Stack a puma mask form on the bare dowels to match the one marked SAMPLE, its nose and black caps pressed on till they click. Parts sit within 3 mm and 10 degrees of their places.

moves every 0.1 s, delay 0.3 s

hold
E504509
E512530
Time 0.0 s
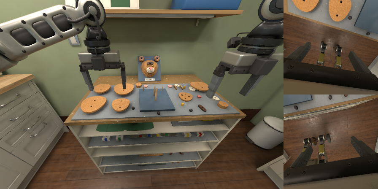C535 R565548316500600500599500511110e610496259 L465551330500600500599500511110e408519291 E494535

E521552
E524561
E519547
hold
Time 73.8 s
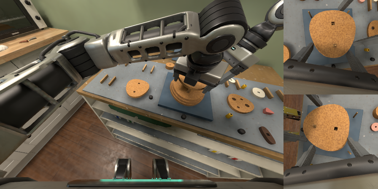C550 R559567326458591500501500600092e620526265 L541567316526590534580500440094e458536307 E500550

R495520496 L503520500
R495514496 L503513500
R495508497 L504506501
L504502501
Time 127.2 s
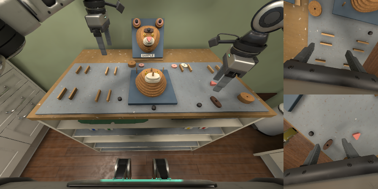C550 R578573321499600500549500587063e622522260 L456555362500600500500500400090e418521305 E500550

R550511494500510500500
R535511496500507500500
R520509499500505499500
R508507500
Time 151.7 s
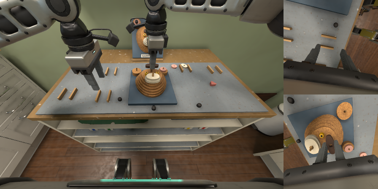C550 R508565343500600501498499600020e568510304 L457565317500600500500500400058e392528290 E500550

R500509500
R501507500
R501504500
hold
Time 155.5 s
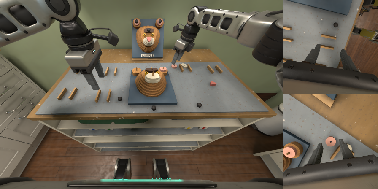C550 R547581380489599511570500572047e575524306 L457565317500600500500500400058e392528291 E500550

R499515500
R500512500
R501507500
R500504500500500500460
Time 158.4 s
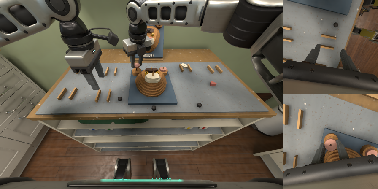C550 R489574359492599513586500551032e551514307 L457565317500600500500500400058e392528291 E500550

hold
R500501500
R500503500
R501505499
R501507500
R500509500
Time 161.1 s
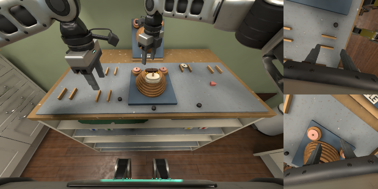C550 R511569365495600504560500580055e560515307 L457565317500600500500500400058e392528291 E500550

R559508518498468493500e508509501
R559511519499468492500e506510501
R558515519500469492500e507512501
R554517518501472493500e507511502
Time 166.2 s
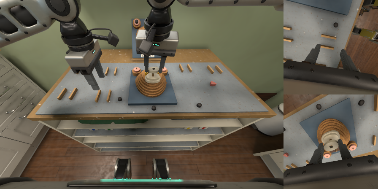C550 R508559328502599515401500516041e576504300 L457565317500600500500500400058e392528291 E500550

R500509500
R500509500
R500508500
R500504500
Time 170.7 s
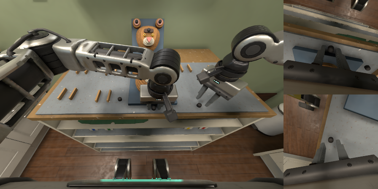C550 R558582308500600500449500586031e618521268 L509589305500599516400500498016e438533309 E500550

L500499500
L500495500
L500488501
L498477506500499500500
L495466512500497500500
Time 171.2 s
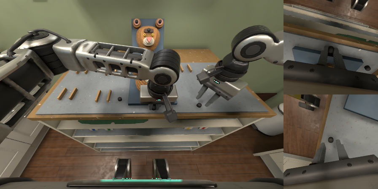C550 R558582308500600500449500586031e618521268 L509588305500599516400500498017e438533309 E500550

L492456522500494500500e490475498
L489452530499492500500e490471496
L487454536499490500500e491477496
L485459541500488500500e494482496
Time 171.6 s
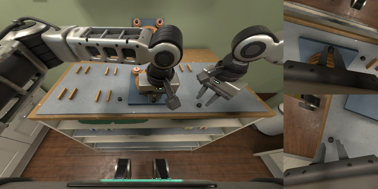C550 R558582308500600500449500586031e618521268 L507574310499599516400501493017e436526309 E500550

L483470548501487500500e496486497
L481483554501486500500e498492498
L480499555500485501500
L481514552500486501500
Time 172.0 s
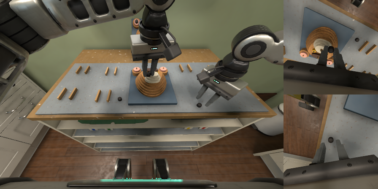C550 R558581308500600500449500586031e618521269 L501556328497599515403501476017e433517307 E500550

L484529546501488500500
L486538540501489500500
L490536529501492500500
L494529519501495500500
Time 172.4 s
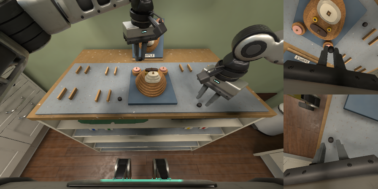C550 R558581308500600500449500586031e618521268 L493559348494599513409500459017e434518307 E500550

L498518509
L500509502
L500503500
hold
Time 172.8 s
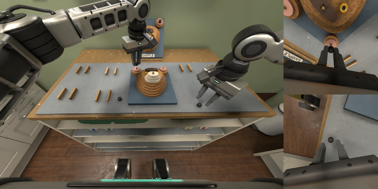C550 R558581308500600500449500586031e618521268 L489573359493599513414500449017e436526309 E500550

hold
hold
R500502500 L501501499
R500505501
R500509501499500500500 L501503500
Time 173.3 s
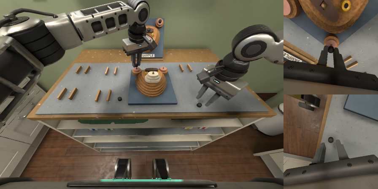C550 R558581308500600500449500586031e618521268 L489574359493599513414500449017e435527309 E500550

R500513500 L500504500
R500514500 L500506499
R500511500 L500507499
R500507500 L500508500
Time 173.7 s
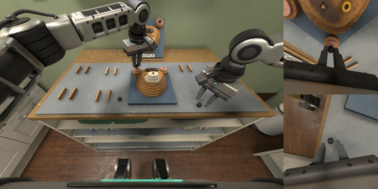C550 R558585308500600499449501586031e618522269 L489575359493599513414500449017e436527309 E500550

R500504500 L500508500
L500506500e499500500
L500508500
L500506500
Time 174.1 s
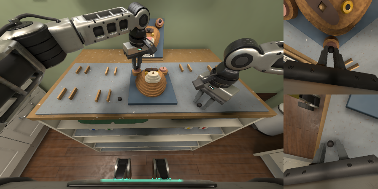C550 R558588308500600500449500586031e617523270 L489577359493599513414501449017e435529309 E500550

L500504500
L500502500
L500500500
hold
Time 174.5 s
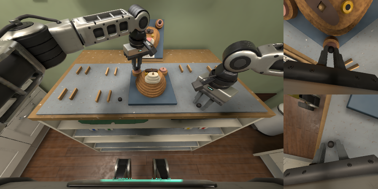C550 R558589308500600499449501586031e617524270 L489578359493599514414501449017e435529309 E500550

hold
R500500500500500500469 L500500500500500500515
L500500500500500500509
hold
R500500500
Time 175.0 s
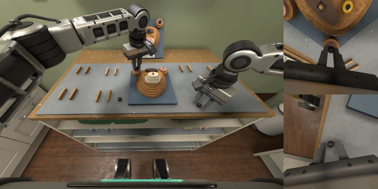C550 R558589308500600499449501586016e617524270 L489578359493599513414500449031e435529309 E500550

R500497500 L500497500
R500493500 L500493500
R497487504500502500500 L498489496500497500500
R492482512500505500500 L495486488499493500500
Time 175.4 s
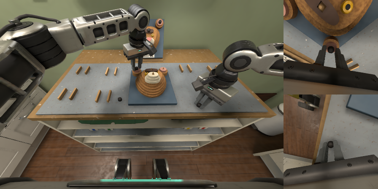C550 R558589308500600499449501586016e617524270 L489578359493599513414500449026e435529309 E500550

R485480524500510500500 L489490474498487499505
R476483537500516500500e474483533 L483499460497479497500e467500495
R470487547500521500500e465483539 L478506450496473496500e459505492
R467488551501523500500e460487539 L477510445495470496500e457508490
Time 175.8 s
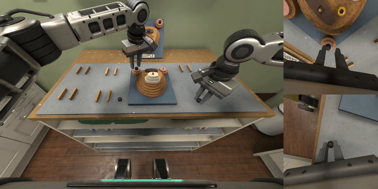C550 R555583312500600499454500589016e616522272 L488573355492599512418500443026e433527309 E500550

R467488551501523500500e458490536 L478511444495470495500
R467489552501523500500 L478511446496472495500
R467490551501523500500 L481511456497477496500
R469491549501522500500 L488512469498484497500
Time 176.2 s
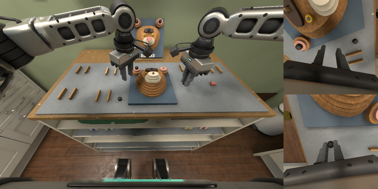C550 R541576335500600499487501599016e597513291 L478575330496600503451501413031e413529304 E500550

R475495541501518500500 L494510483498490499500
R483501528501512500500 L498508493
R490504516501507500500 L500504498
R497505506
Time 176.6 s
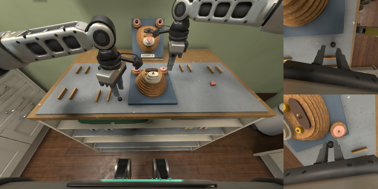C550 R528572355500600499519501598016e577514303 L472580316500600501476501403031e403532299 E500550

R500504501 L500500500
R501502500e501496498
Re500497499
hold
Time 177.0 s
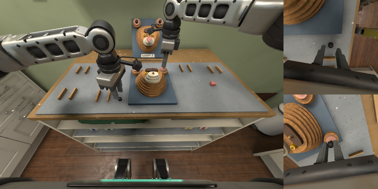C550 R525573359500600500525500597016e572515305 L472581316500600500476500403031e402533299 E500550

hold
L500503500
R501501500 L500506500
R501503500 L500511500501501499500
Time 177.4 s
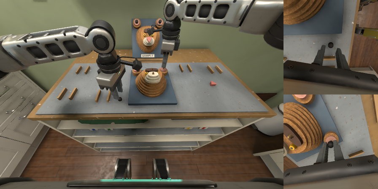C550 R525574359500600500525500597016e572515305 L472581316500600500476500403031e402533299 E500550

R500505500 L500514500
R500507500 L499514500
R500508500 L500512500
R500508500 L500508500
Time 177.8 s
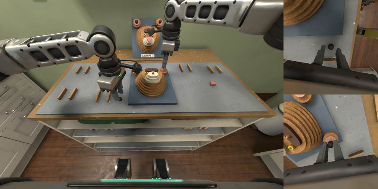C550 R525575359500600500525500597016e572515305 L472585316500600500475501403031e402535298 E500550

R500508500 L500504500
R500507500 L500501500
R500508500
R500507500
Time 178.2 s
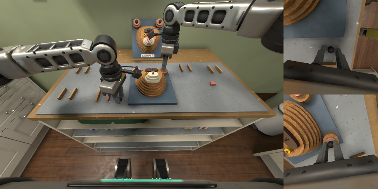C550 R525577359500600500525500597016e572517305 L472589316500600501475501403031e402537298 E500550

R500505500
R500503500
R500501500
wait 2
R500501500500500500514 L500500500500500500469
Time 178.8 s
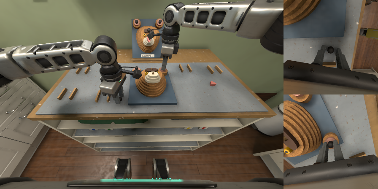C550 R525578359500600500525500597016e572517305 L472589316500600501475501403031e402537298 E500550

R500501500500500500508
hold
hold
R500497500 L500497500
R500492500 L500491500
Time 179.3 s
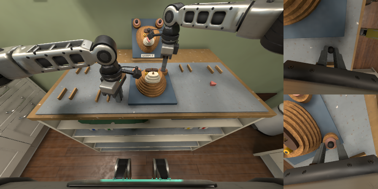C550 R525578359500600500525500597024e572517305 L472589316500600501475501403017e402537298 E500550

R506488499500502501500 L502480502500499500500
R515486496500505500500 L507469505500498500500
R530489491500509500513e526490488 L516462512500497500500
R546497486500514500500e539492481 L527459521500494500500
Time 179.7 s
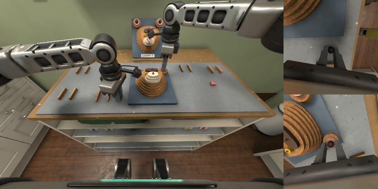C550 R525576359500600500525500597024e573516304 L472586316500600501475501403016e402535298 E500550

R557505482499518500500e547498476 L538462529500492500500e544476516
R561508481499519500500e547503472 L545469534500491500500e552477516
R561507482500520500500e544504469 L547477536500490500500
R561507481500520500500e540506468 L548486537500490500500
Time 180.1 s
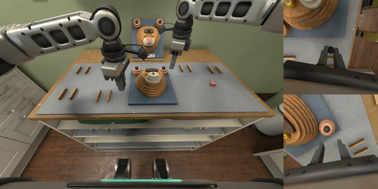C550 R541573354500600500541500591037e589513297 L481570323501600500482500402016e415526304 E500550

R560507481499519500500e535507467 L542496533501491500500
R559508482499518500500e530508468 L531505524502493500500
R549509485499516499500 L518509515
R534510490500511499500 L507508507501498499500
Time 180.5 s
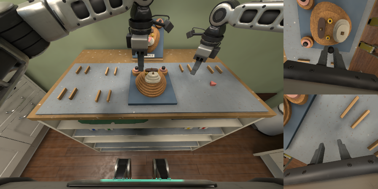C550 R567576346499600500566500575037e607516283 L501561338500600499496499400016e439520308 E500550

R519510494500506500500 L501506502
R508507498 L499503501500500500500
R502504500
hold
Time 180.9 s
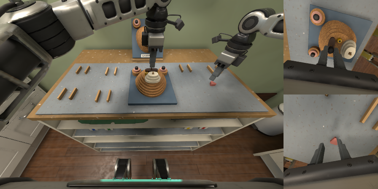C550 R585579341499600500579500561037e613518275 L507563343500600500502500400016e445521308 E500550

hold
hold
R499502500500500499500 L500500499
R499505500 L500501499
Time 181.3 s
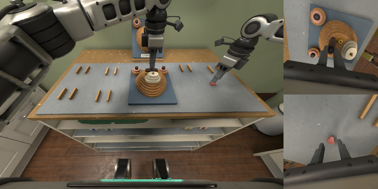C550 R587582340499600500580501560037e614519274 L507564344500600500502500400016e445521308 E500550

R499509499 L500503499
R500512499500501500500 L500504499
R500513500 L500506499
R500511500 L500507500
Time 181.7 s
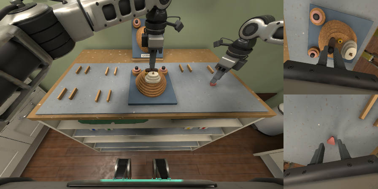C550 R587584340500600500580500560037e614520274 L507565343500600500502500400016e445522308 E500550

R500507500 L500508500
R500504500 L500508500
L500508500
L500509500
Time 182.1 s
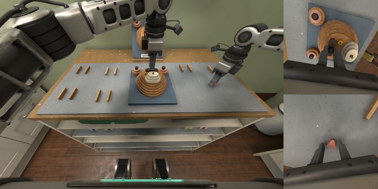C550 R587588340500600500581500559037e614522275 L507567343500600500502500400016e445523309 E500550

L500507500
L500505500
L500503500
L500501500
hold
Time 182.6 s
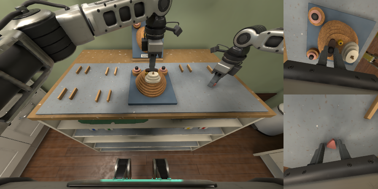C550 R587589340500600500581500559037e614522275 L507567343500600501502501400016e445524309 E500550

hold
R500500500500500500463 L500501500500500500515
L500501500500500500509
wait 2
R500498500 L500497500
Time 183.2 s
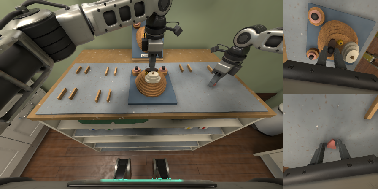C550 R587589340500600500581500559023e614522275 L508568343500600501502501400031e445524309 E500550

R500494500 L500492500
R496487499500498500500 L494487500
R488480498500496500500 L484484501
R475477497500492500500e494487505 L468486503500500500534
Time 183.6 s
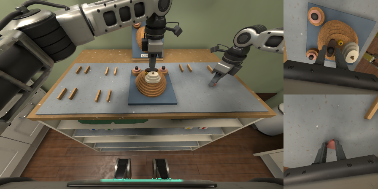C550 R587588340500600500581500559023e614522275 L507567343500600500502500400025e445524309 E500550

R461478495499486499500 L452491504
R450480492499482499500 L441495505e450498494
R445481491500481500500 L436498505
R443481491500481501500 L436499505499500501500
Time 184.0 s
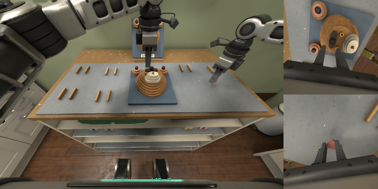C550 R579580339500600500575500566023e612517277 L497561344500600501502501400057e433521308 E500550

R443482492500481501500e476483520 L438500505
R443482492499480500500 L448502505
R443481491499480500500 L463505503
R444482491500481501500 L480507501
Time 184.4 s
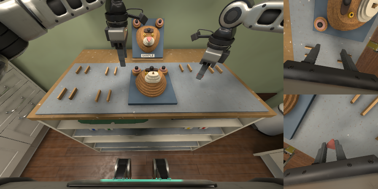C550 R555571335501600500553500585023e603511285 L470560346500600500502500400059e412522303 E500550

R444482492500481501500e464487519 L492506501
R445483492500481501500e462487517
R448484492500482500500e461489515 L500502500
R458489494500485500500e468494512
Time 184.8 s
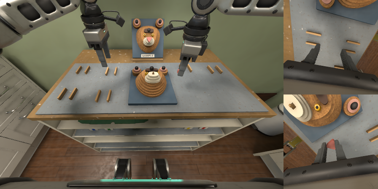C550 R531563331501600500526500597023e589505294 L456562347500600500502500400059e405524299 E500550

R472496496500490501500e478498508 L501500500
R485502498500495501500
R494504499
R499503500
